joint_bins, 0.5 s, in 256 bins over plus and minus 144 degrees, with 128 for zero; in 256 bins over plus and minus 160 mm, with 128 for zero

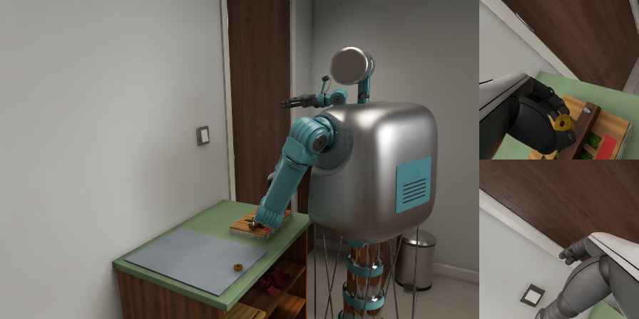R joints 50 0 -17 135 21 -95 111, 463 -28 507, 38 93 -3, 90 -37 -23, 96, tips 15 -12 123, 21 106 124, 4 106 125. L joints 22 17 -44 126 -2 -101 47, 397 92 107, 1 0 -100, -100 -1 -1, 22, tips 15 -28 124, 24 -64 125, 7 -66 125. Torso joints 417. Base. Camera -719 957 615, 83 -51 -23, -53 -85 -4

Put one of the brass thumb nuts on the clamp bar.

128 128 128 128 128 128 128 255 128 128 128 128 128 128 128 128 128 131 120 126 119 120 124 135 20 129 128 128 128 128 128 128 128 128 128 128 128 128
